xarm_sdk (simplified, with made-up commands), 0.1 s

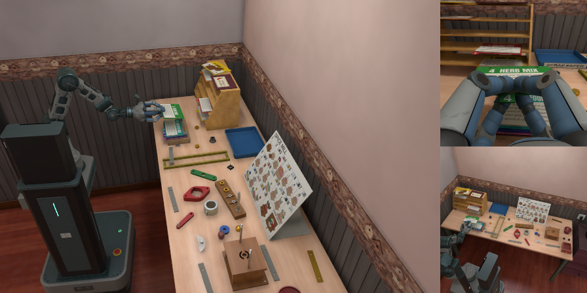R 324 -475 134, 15 -98 -10, -72 -4 -70, 6, tips 0 -11 157, 12 0 157, 0 13 157, -13 0 157. Base. Camera -1380 -584 1184, 79 -10 -61, -12 -99 1
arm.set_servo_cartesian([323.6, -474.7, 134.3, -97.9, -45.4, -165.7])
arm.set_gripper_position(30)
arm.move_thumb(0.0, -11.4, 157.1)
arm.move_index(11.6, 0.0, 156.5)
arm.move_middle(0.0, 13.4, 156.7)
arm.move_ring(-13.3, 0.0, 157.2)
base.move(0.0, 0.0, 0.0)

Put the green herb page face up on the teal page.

arm.set_servo_cartesian([289.3, -455.5, 122.8, -101.5, -45.0, -164.7])
arm.set_gripper_position(0)
arm.move_thumb(-1.0, 16.6, 138.9)
arm.move_index(-26.4, -1.0, 123.6)
arm.move_middle(-2.0, -26.6, 124.7)
arm.move_ring(27.7, -1.0, 123.3)
base.move(-0.2, 0.0, 0.0)
